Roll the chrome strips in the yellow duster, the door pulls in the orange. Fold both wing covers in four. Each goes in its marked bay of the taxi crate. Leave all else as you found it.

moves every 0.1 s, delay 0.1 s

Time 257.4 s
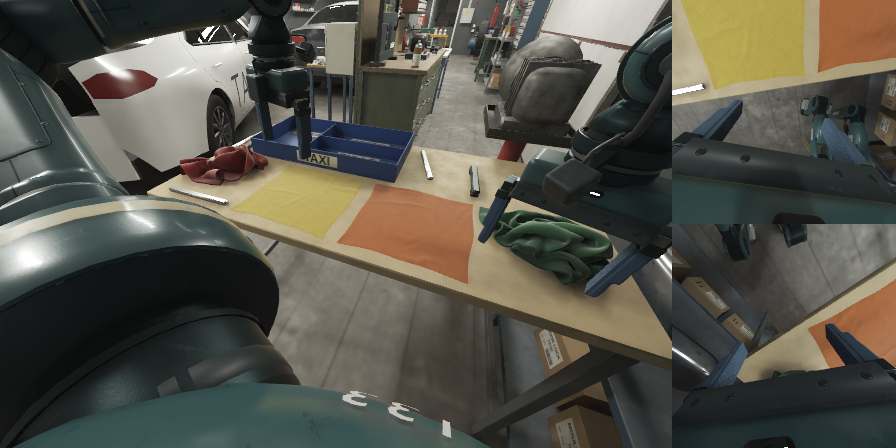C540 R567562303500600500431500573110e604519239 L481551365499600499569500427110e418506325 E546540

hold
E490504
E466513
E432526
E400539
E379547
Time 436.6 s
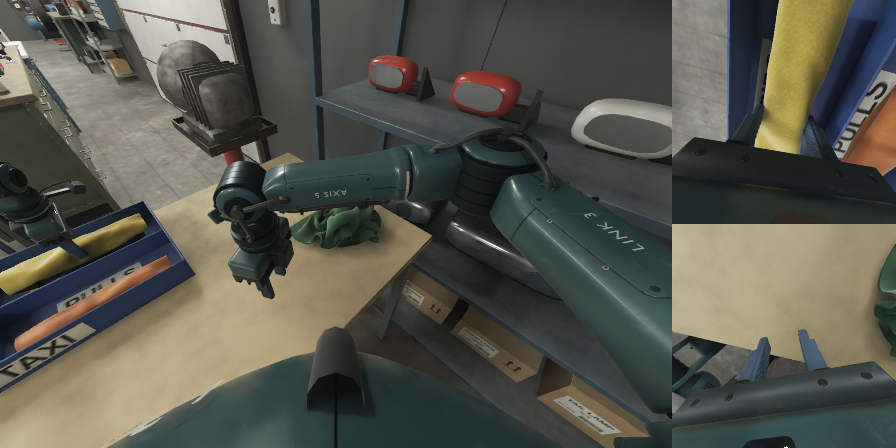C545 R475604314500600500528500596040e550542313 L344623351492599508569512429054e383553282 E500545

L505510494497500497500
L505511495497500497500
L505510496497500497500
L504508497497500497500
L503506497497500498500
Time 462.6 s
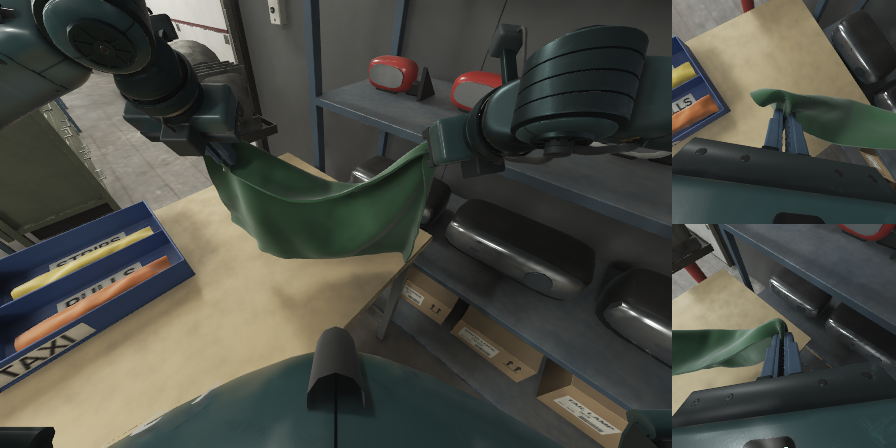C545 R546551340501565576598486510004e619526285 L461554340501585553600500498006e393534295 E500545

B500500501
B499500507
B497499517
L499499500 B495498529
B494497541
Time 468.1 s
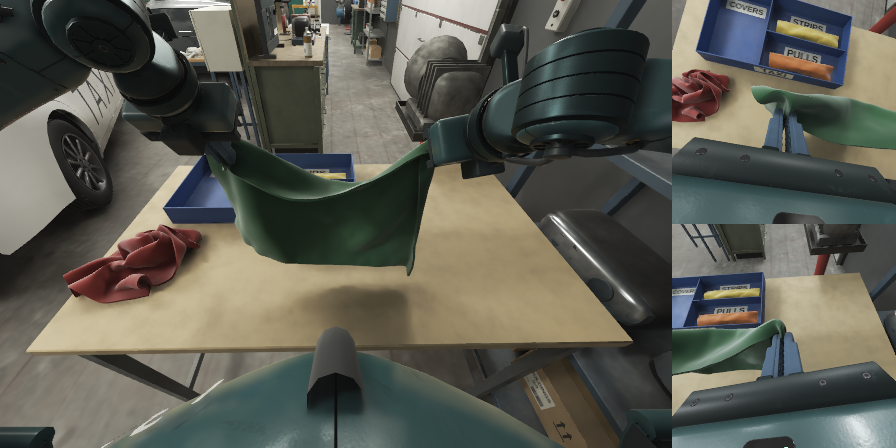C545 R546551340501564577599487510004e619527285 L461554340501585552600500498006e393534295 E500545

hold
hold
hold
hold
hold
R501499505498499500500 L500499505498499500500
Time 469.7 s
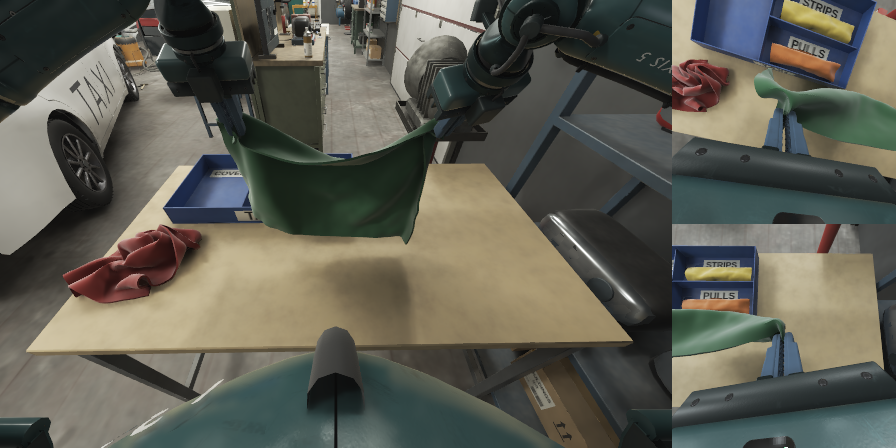C545 R552550360500585553597488520004e612524291 L462550360500596526600498506006e408525304 E500545

R504498512495499499500 L500497512496498499500e513494506
R502498506497499500500 L500499506
L500499502499499500500
hold
R501500500
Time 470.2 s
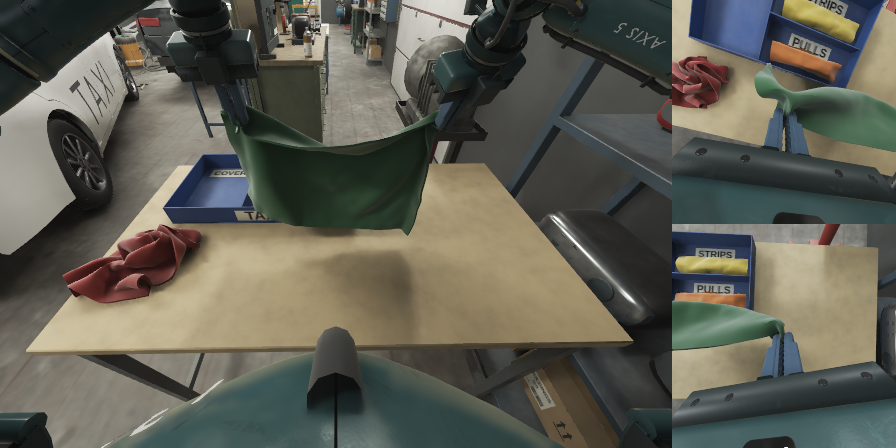C545 R554549365499588547597488523004e610524293 L462549365500598521600498509006e411523305 E500545

hold
hold
hold
hold
hold
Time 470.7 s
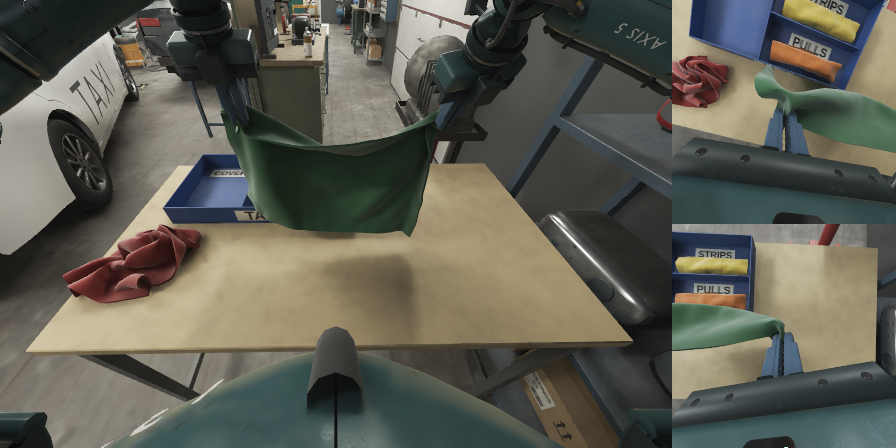C545 R554549365499588547597488523004e610524293 L462549365500598521600498509006e411523305 E500545

hold
hold
hold
hold
hold
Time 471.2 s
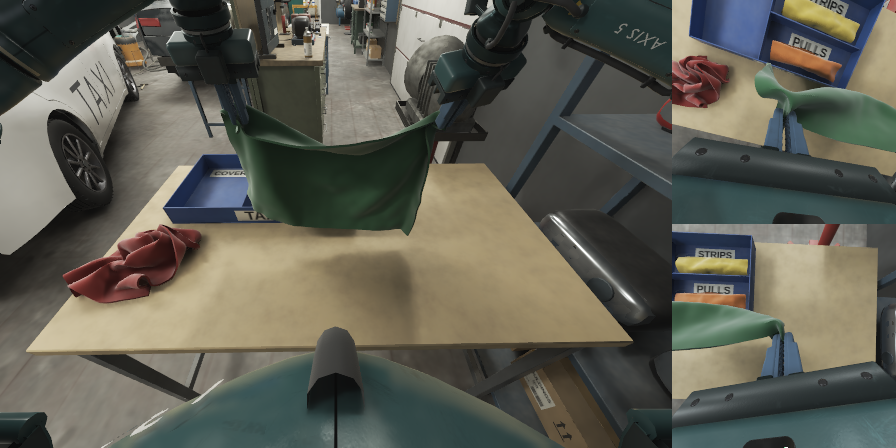C545 R554549365499588547597488523004e610524293 L462549365500598521600498509006e411523305 E500545

hold
hold
hold
hold
hold
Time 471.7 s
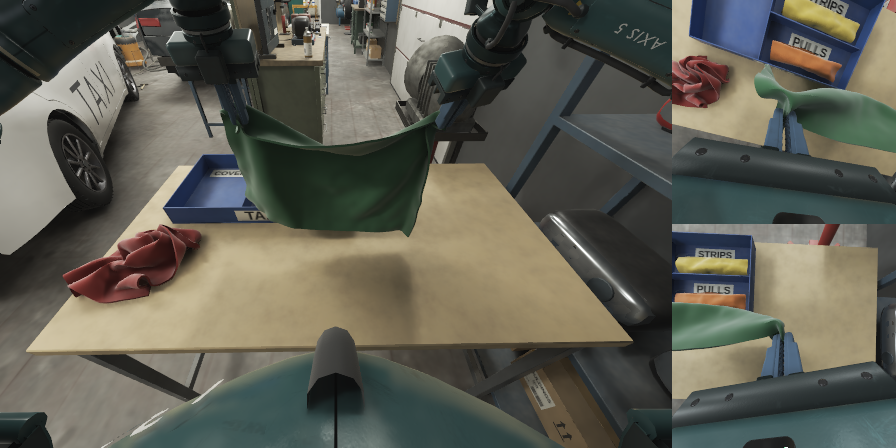C545 R554549365499588547597488523004e610524293 L462549365500598521600498509006e411523305 E500545

hold
hold
hold
hold
hold
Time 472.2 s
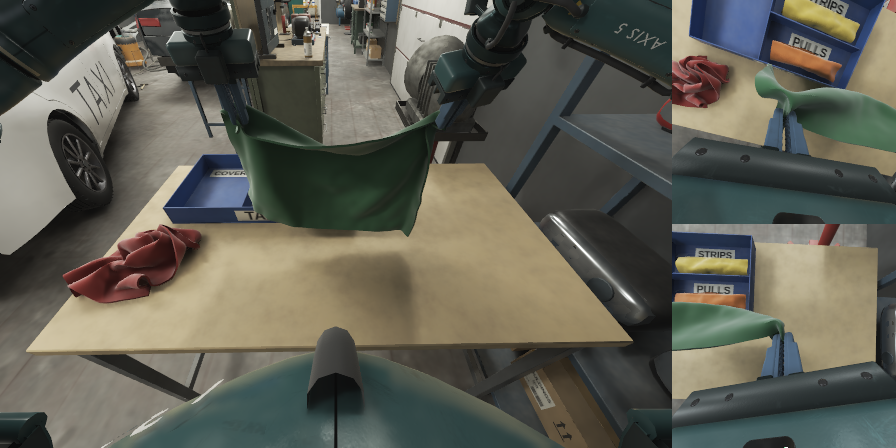C545 R554549365499588547597488523004e610524293 L462549365500598521600498509006e411523305 E500545

hold
hold
hold
hold
hold
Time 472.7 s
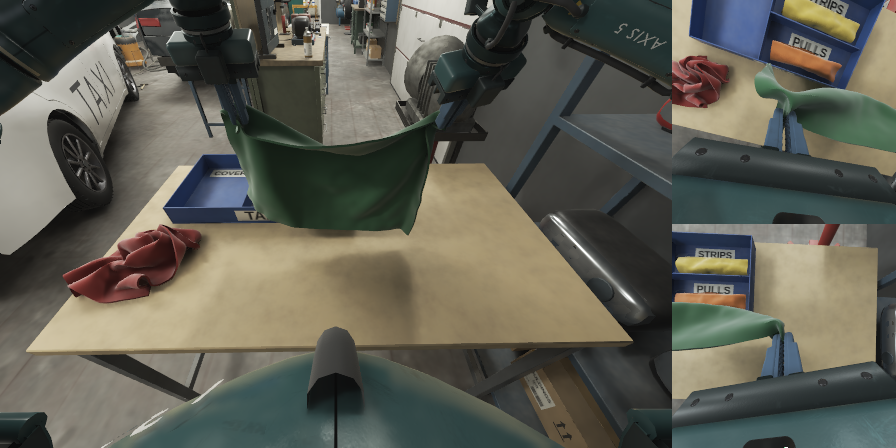C545 R554549365499588547597488523004e610524293 L462549365500598521600498509006e411523305 E500545

hold
hold
hold
R501502504499501500500 L500503504499500500500
R503505507 L499506507
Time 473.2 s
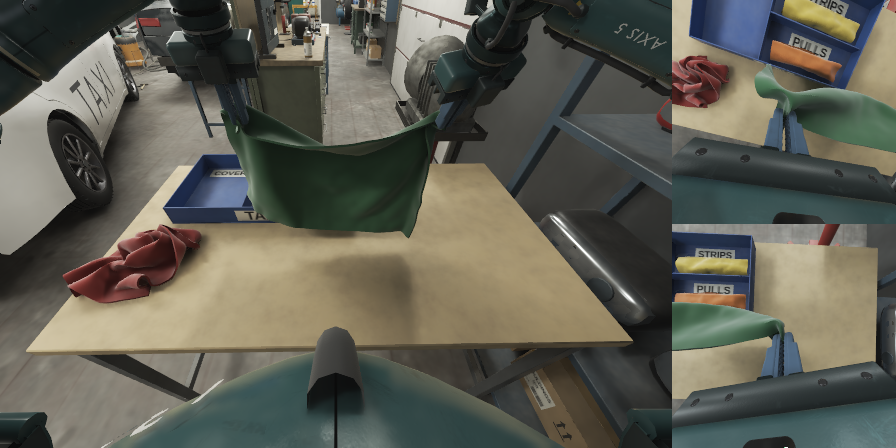C545 R554549365499588547597488523004e610524293 L462549365500598521600498509006e411523305 E500545

R505512508497500499500 L498513507498500500500
R505518504496500499500 L498519504497500500500
R503523495496500500500 L499524496497500500500
R502526487496500500500 L499526488498500501500
R501526481496500500500 L500526482498499500500
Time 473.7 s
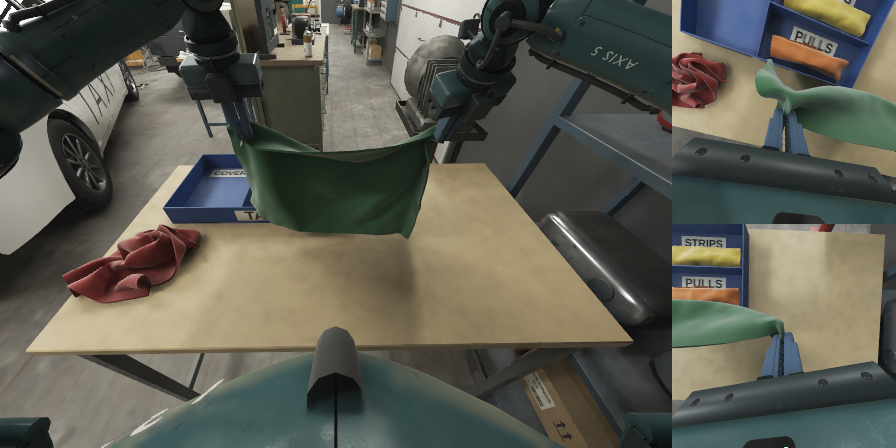C545 R556559365501591541597489523004e611528294 L461560365500599516600499508006e410529306 E500545

R500526479496500500500 L500526479498499500500
R500525478496500500500 L500525478498500500500e486509493
R500524477497500500500e511507491 L500524478498500500500
R500523476497500500500e510505491 L500522477
R500523476497500500500 L500523477498500500500
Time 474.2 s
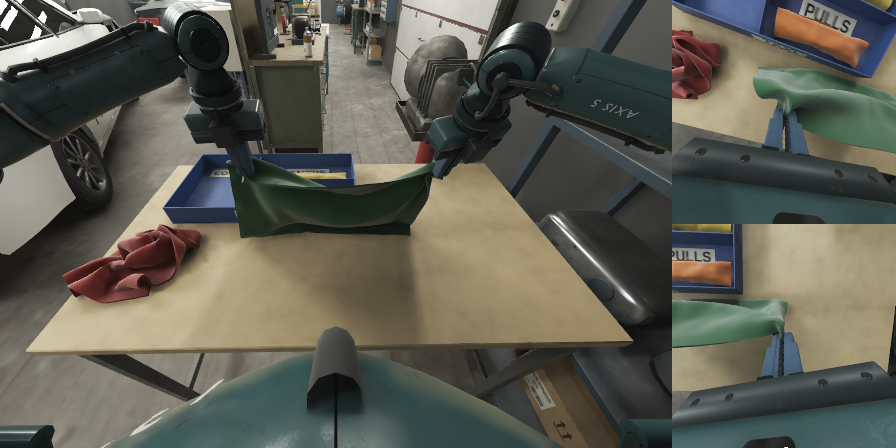C545 R556571354501593536597490523004e615532290 L461572354500599513600499508006e404533303 E500545

R500523476497500500500 L500523477
R501522477497500500500 L500523477498499500500
R500523476497500500500 L500522477
R500523476 L501523477498500500500
R500523477498500500500 L500523477
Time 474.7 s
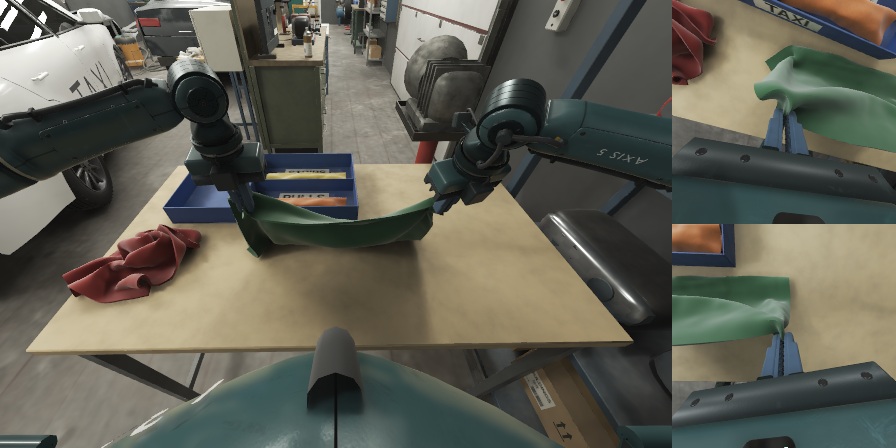C545 R556585340501595531597491523004e621537285 L461585340500599510600499509006e396541298 E500545

R500522477497499500500 L500523477
R500522476497499500500 L500523477499500500500
R500522476497500500500 L500523477498500500500
R501523476497500500500 L500523477
R500524477497500501500 L500523477498499500500
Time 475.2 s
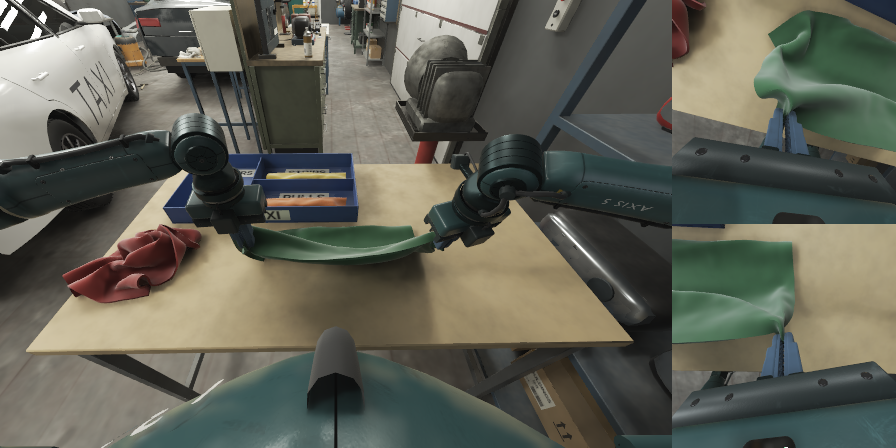C545 R556596329501596527597492524004e623541281 L461596329500600508600499508006e393545294 E500545

R500524477497500501500e504507493 L500524477
R500524477497500500500e504506494 L501524478499500500500
R500523477497500500500e504507494 L500524478499500501500
R500523478497500500500e503508495 L500524478
R501524478497500500500 L500524478498500500500
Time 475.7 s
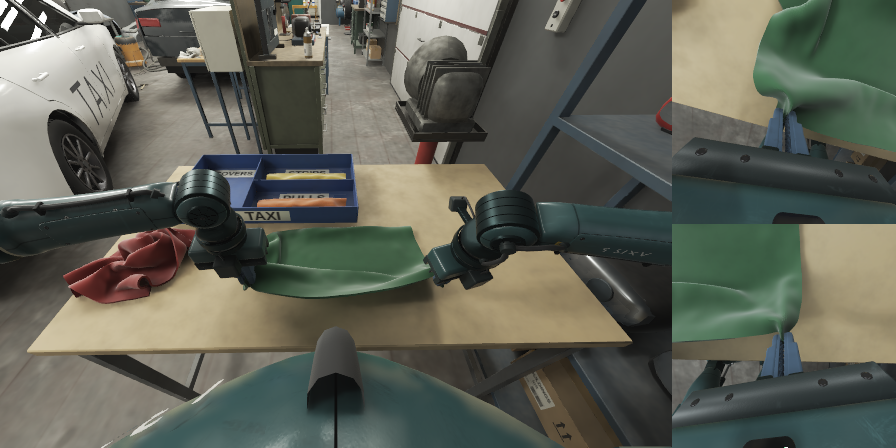C545 R556609316500598522597494524004e625545278 L461610316500600506600500509006e390551291 E500545

R500524478497500500500 L501524479
R500524478497500500500 L500525479498500500500
R500524479497500500500 L500525480498500500500
R500523483497500500500 L500524483498500500500
R500521486497500500500 L500521487498500500500e500507498
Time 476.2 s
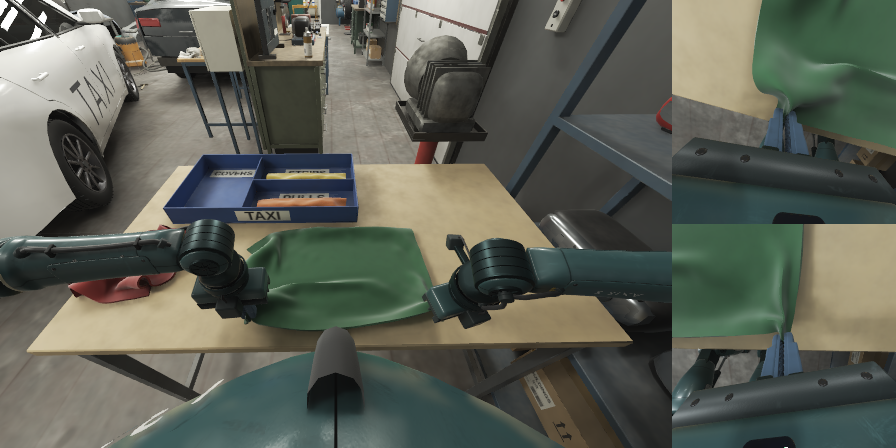C545 R556622305501599517597495524004e626551275 L461623305500600502600500508006e388558287 E500545

R500517490 L500517490
R500512493499499500500 L500511494499499500500
L500506496
R500502499 L500502499499500500500
hold
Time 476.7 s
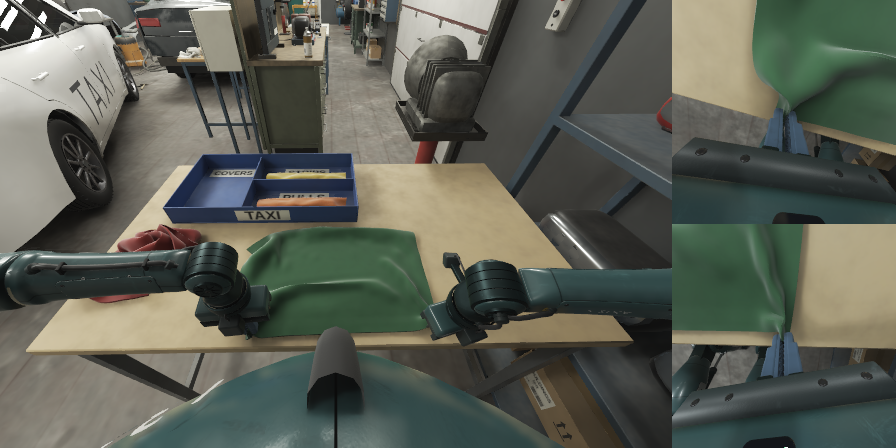C545 R556628301501599514597496525004e626554275 L461629301500600500600500509006e388560286 E500545

hold
hold
R500502499499502501500 L500503500500501501500
R500504498499503501500 L500507499500503501500
R501506497500503501500 L500509499500503500500
R500506497500503501500 L500507499500503500500
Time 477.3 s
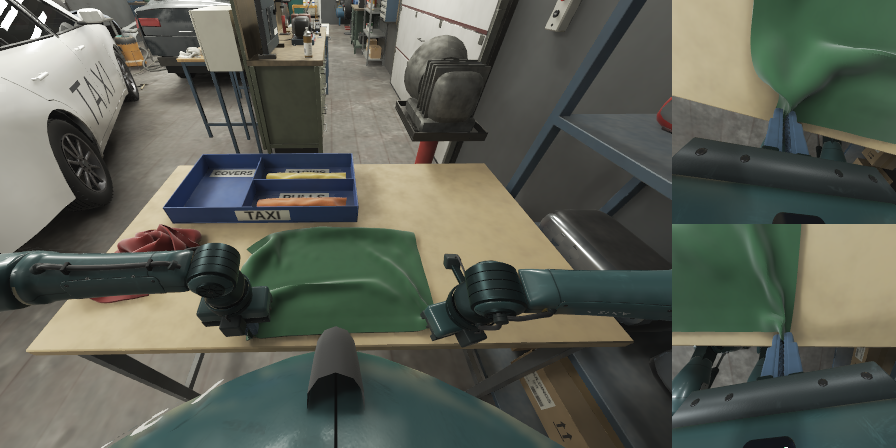C545 R556629301500599514597497523004e626555274 L461631301500600500600500506006e389561287 E500545

L499504499
L500502500
R500500500
L500500500
hold
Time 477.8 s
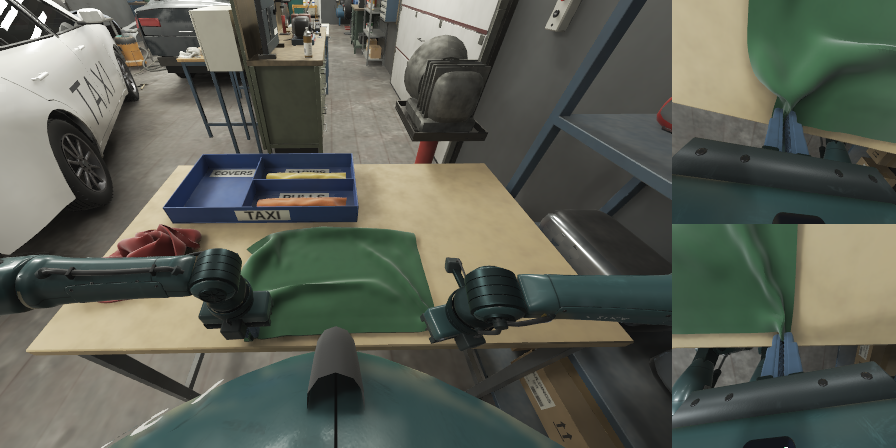C545 R556631300500599514598497520004e626556274 L461632301500600500600500504006e389562287 E500545

hold
L500501500
hold
L500501500
L500501500
L500502500500500500510
L498501500500500500507
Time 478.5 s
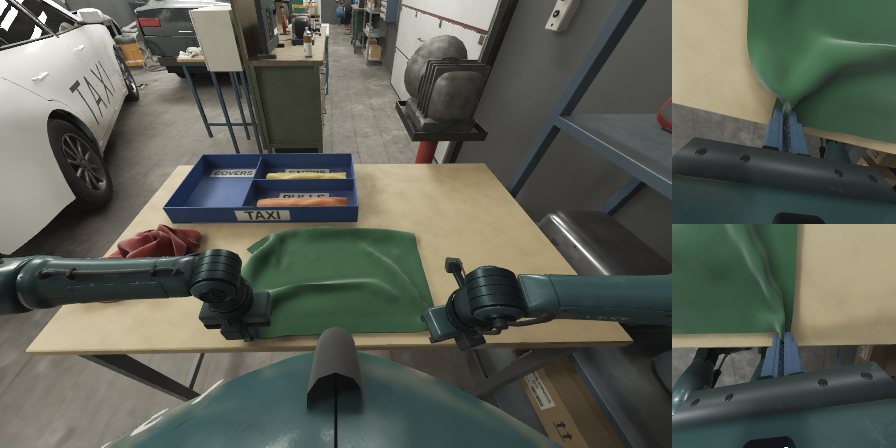C545 R556631300500599514598497520004e626556274 L461633301500600500600500504012e389562286 E500545

L496500500500500500508
L496500500
L496500500500500500515
L495500499
L495500499500500500522
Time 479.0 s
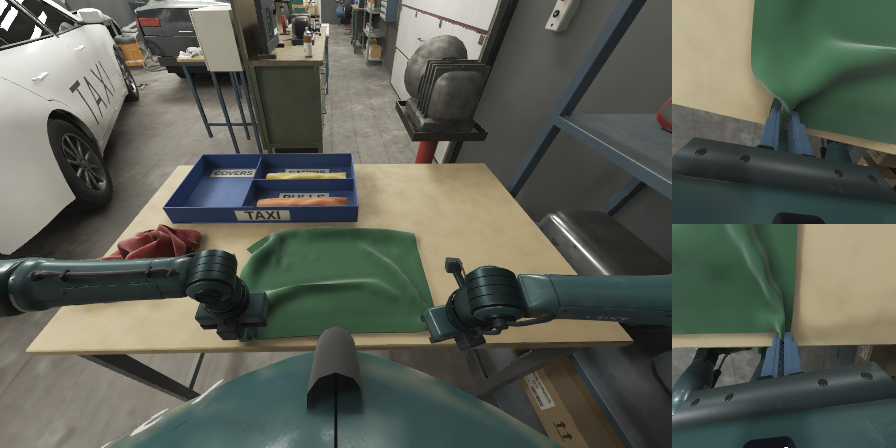C545 R556631300500599514598497520004e626556274 L459633301500600500600500504013e388562285 E500545

L495500500
L496500500500500500525
L496500500
L496500500500500500514
L496500500
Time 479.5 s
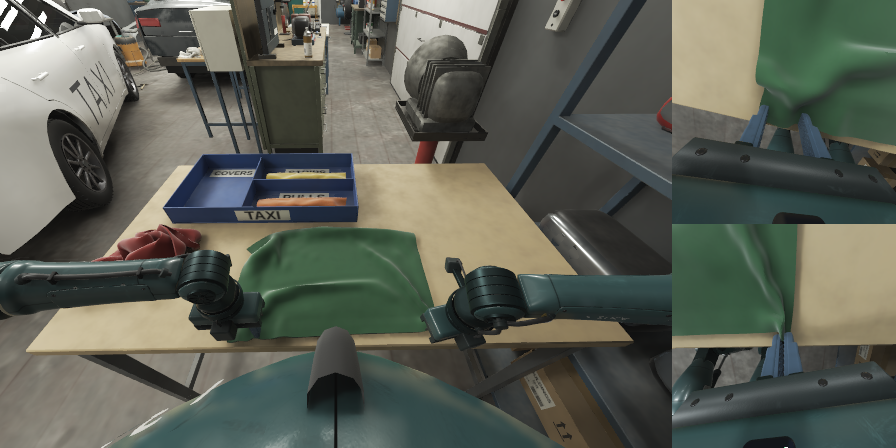C545 R556631300500599514598497520004e626556274 L456633301500600500600500504050e385561283 E500545

L496500500
hold
hold
hold
L500495500
L499489500
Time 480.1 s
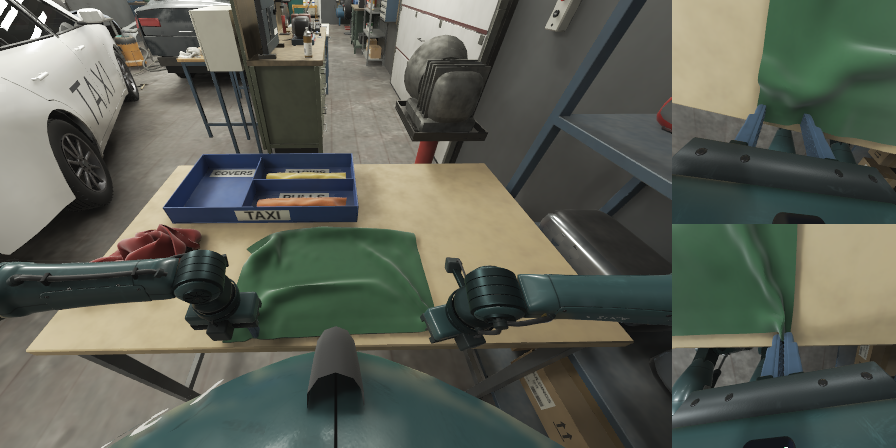C545 R556631300500599514598497520004e626556274 L455633300500600500600500504050e385560282 E500545

L498482502
L496478504500500500496
L492479513500501500500
L488482521500501500493
L485486527
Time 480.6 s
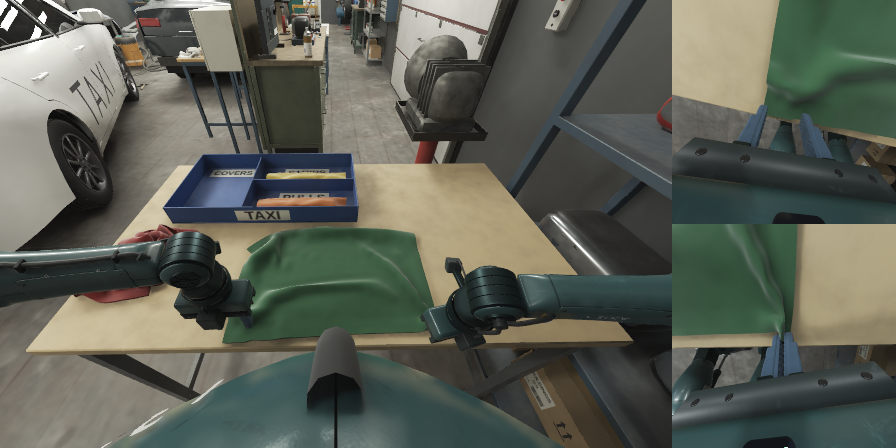C545 R556631300500599514598497520004e626556274 L453624303500600500600500503046e383556281 E500545

L484489529500501500497
L485491529
L485491530500501500496
L484491530
L485492529500501500497
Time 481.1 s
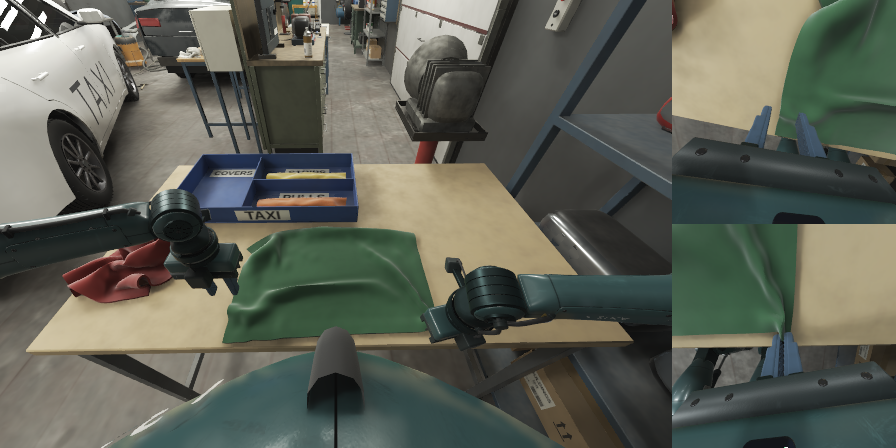C545 R556631300500599514598497520004e626556274 L445617320500600500600500501035e382552281 E500545

L486493526e503492506
L488493522500501501500e503493506
L491495517
L494496512
L497498506
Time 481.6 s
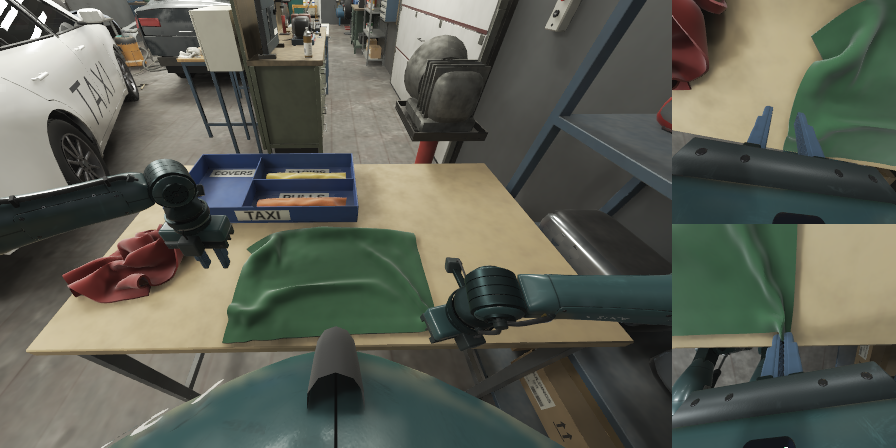C545 R556631300500599514598497520004e626556274 L439614332499600500600501500032e383550283 E500545

hold
hold
L503502493
L506504486500501500503
L509506477
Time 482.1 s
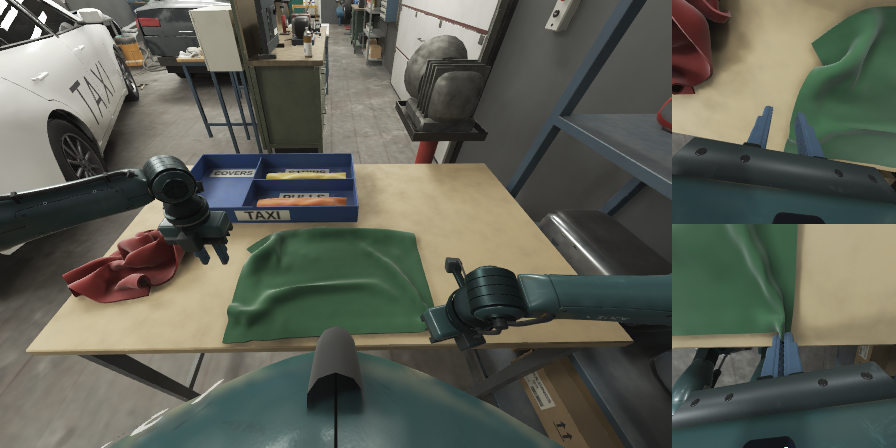C545 R556631300500599514598497520004e626556274 L439614332499600500600501500032e383550283 E500545

L512508471500500500504
L514509468
L514509468500500499507
L513509468
L513510468
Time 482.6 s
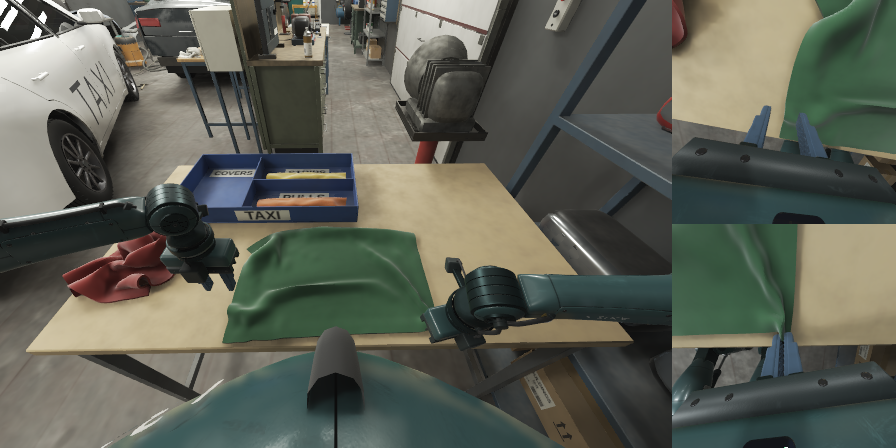C545 R556631300500599514598497520004e626556274 L445618316500600500600500499039e380552279 E500545

L514513469500500500500
L513515472
L509516480e502506501
L504515488
L502509495
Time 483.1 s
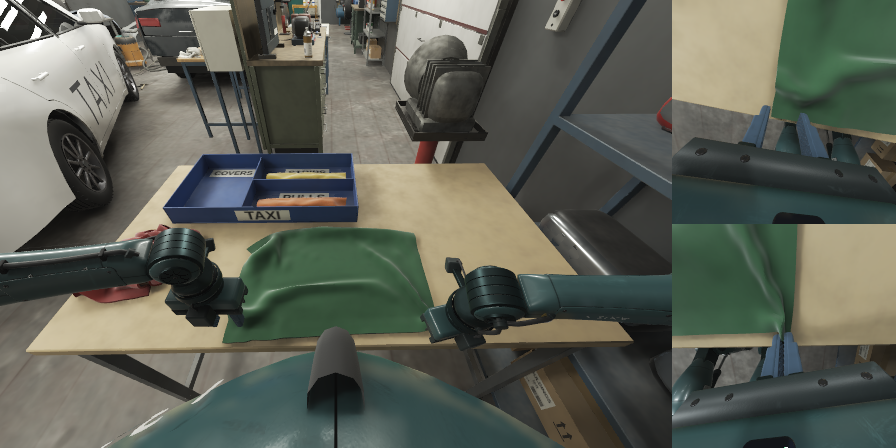C545 R556631300500599514598497520004e626556274 L451625302500600500600500499039e381556278 E500545

hold
hold
hold
L501505498
L504510496
L505512495
